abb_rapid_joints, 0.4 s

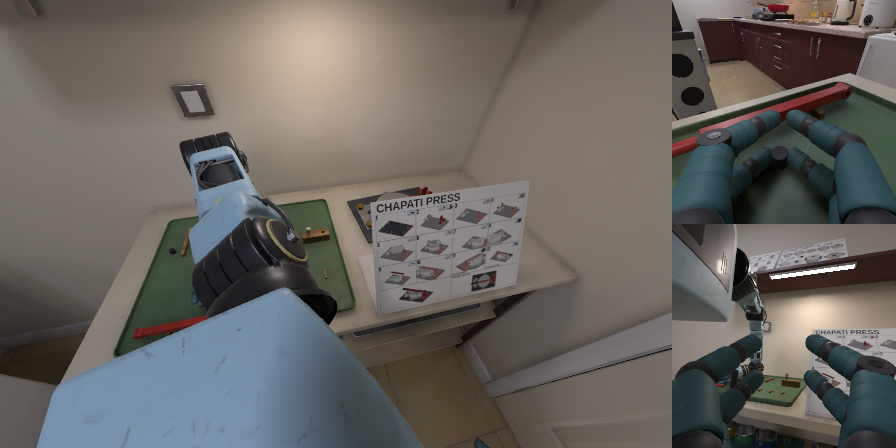R joints 54 53 -120 107 27 73 96, 244 -41 970, -7 86 50, 100 5 6, 36, tips 19 -26 131, 19 26 131, -19 26 131, -19 -27 131. L joints 33 96 -122 81 -48 86 80, -101 463 853, -71 -67 -23, -69 73 0, 4, tips 19 9 131, 19 -10 131, -19 -17 128, -19 9 127. Torso joints 711. Base. Head 63 46. Camera 88 73 1412, 32 62 -72, 89 -45 0
T_ROB_R: MoveAbsJ [53.8,52.6,-119.9,107.3,27.2,73.0,96.1], vmax, fine, tool0;
T_ROB_R: g_MoveTo 36.3;
T_ROB_R: Set_thumb [18.7,-26.3,131.1];
T_ROB_R: Set_index [18.6,26.3,130.8];
T_ROB_R: Set_middle [-18.6,26.5,130.8];
T_ROB_R: Set_ring [-18.6,-27.1,130.8];
T_ROB_L: MoveAbsJ [33.0,95.6,-122.4,81.1,-48.2,86.2,80.3], vmax, fine, tool0;
T_ROB_L: g_MoveTo 3.7;
T_ROB_L: Set_thumb [18.7,9.4,131.3];
T_ROB_L: Set_index [18.6,-10.5,131.1];
T_ROB_L: Set_middle [-18.6,-16.8,127.8];
T_ROB_L: Set_ring [-18.6,9.3,127.4];
Set_torso [710.7];
Set_base [0.0,0.0,0.0];
Set_head [63.1,45.7];

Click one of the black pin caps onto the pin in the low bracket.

T_ROB_R: g_MoveTo 36.7;
T_ROB_R: Set_thumb [18.7,-26.2,131.1];
T_ROB_R: Set_index [18.6,26.3,130.7];
T_ROB_R: Set_middle [-18.6,26.4,130.9];
T_ROB_R: Set_ring [-18.6,-27.2,130.8];
T_ROB_L: MoveAbsJ [33.1,96.3,-122.0,81.7,-48.7,86.5,80.6], vmax, fine, tool0;
T_ROB_L: g_MoveTo 2.5;
T_ROB_L: Set_thumb [18.7,9.0,131.2];
T_ROB_L: Set_index [18.6,-9.3,130.8];
T_ROB_L: Set_middle [-18.6,-1.1,120.5];
T_ROB_L: Set_ring [-18.6,-4.9,120.1];
Set_base [0.1,-0.1,0.0];
